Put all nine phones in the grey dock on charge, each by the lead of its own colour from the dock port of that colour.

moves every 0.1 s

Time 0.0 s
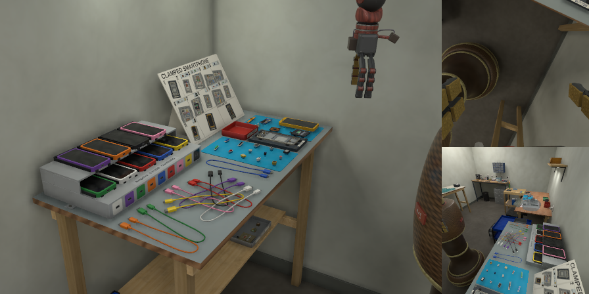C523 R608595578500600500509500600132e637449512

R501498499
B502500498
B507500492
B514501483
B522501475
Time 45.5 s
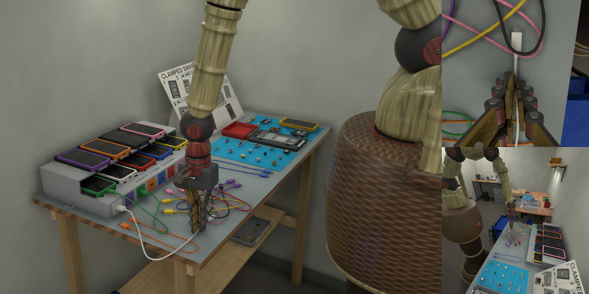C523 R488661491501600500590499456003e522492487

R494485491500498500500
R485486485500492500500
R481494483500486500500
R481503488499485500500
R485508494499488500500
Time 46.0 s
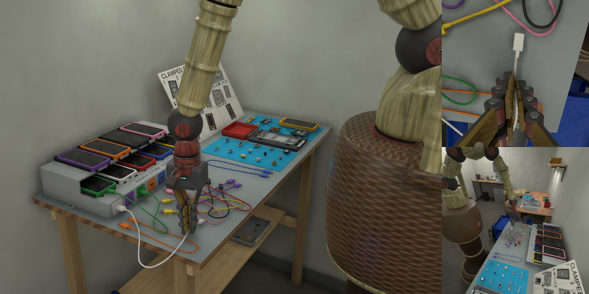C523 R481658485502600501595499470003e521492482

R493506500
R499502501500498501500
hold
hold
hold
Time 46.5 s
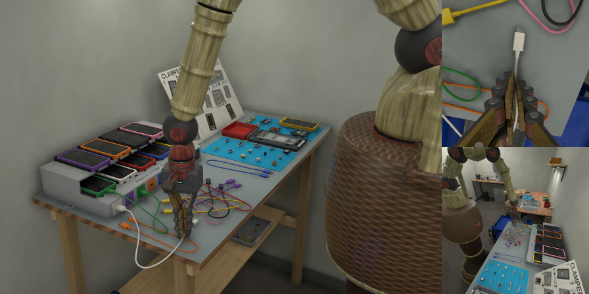C523 R479660485501600500597499475003e520494482

hold
hold
R501499500
hold
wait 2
R501499500500500500511
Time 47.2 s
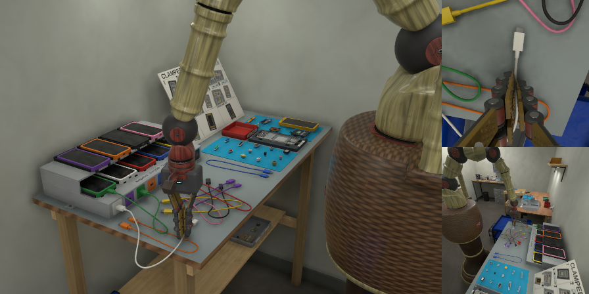C523 R479660485501600500597499475003e520494482

hold
hold
hold
hold
R501499500
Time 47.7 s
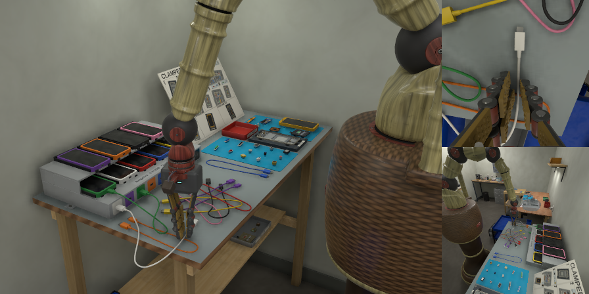C523 R479660485501600500597499475013e520494482

R501496500
R502490500
R504487504500501500505
R507489513500504500500
R509494520500507500500
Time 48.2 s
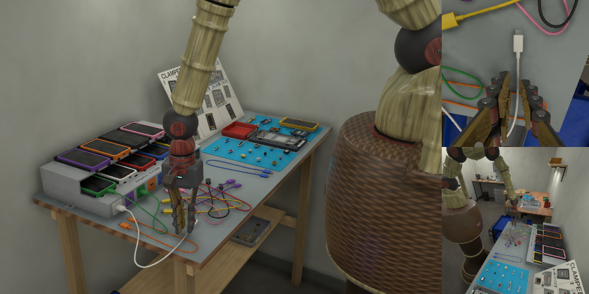C523 R480656486501600500596499473014e521491483

R509497523500509500500
R508499520500508500500
R507501515
R505502509
hold
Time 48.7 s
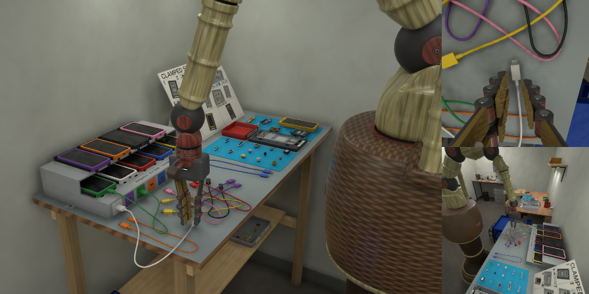C523 R483657495501600500593499464019e522491489

hold
hold
hold
R501502501500496500500
R501507501500492500500
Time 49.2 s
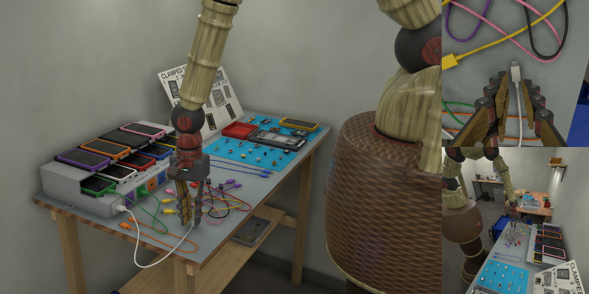C523 R483657495501600500594499465019e522491489

R501508501
R501506500500497500482
R501503500
R502501500
hold
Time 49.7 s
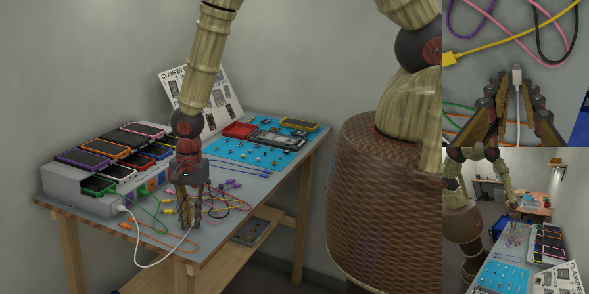C523 R482660496501600500596499471019e521494489

R502501500500500500500
R503501500
hold
hold
hold
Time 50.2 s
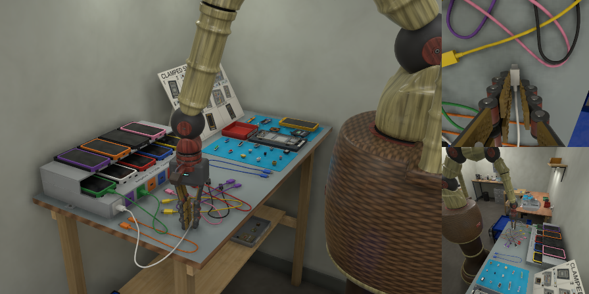C523 R482660496501600500596500471012e521494489

hold
R503490499
R501478499500501499500
R489465498500501500500
R479462497500498500500
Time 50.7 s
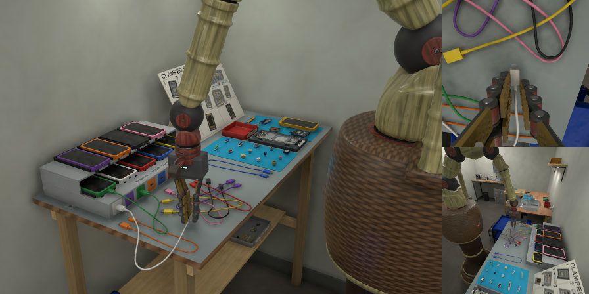C523 R481653495501600500595499470012e523488488

R471469496500486500500
R466480496499473500500
R457488496499465500500
R448488496499464500500
R447488502500466501500
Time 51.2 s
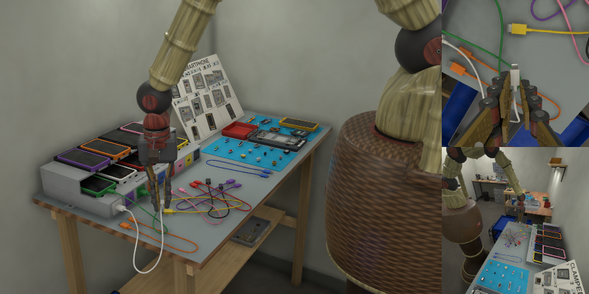C523 R461643493502600500599498514012e520488486

R453489511500469501500
R464491529500477501500
R473493545499485501500
R481497557499489501500
R488500559500488501500
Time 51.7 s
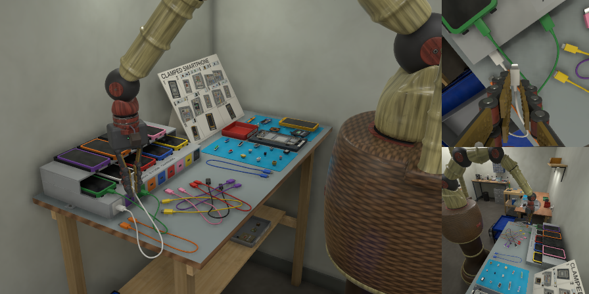C523 R442640509501600499587499549012e515496495

R496505554501480501500
R502508546501471501500
R507511536501467501500
R508511528501469501500
R505509520501479500500
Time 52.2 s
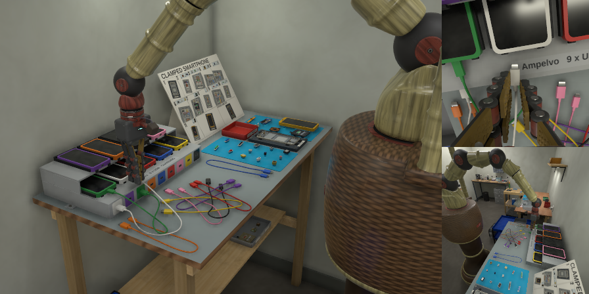C523 R442645531501600500556500583012e514502507

R501506514500490500500
R499502507
hold
hold
hold
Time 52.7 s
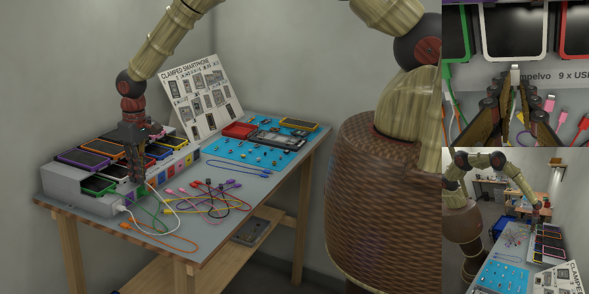C523 R442647534501600500549500587012e514505509

R501498500
R500499501
R499498502500499500500
R498498503
R497497503
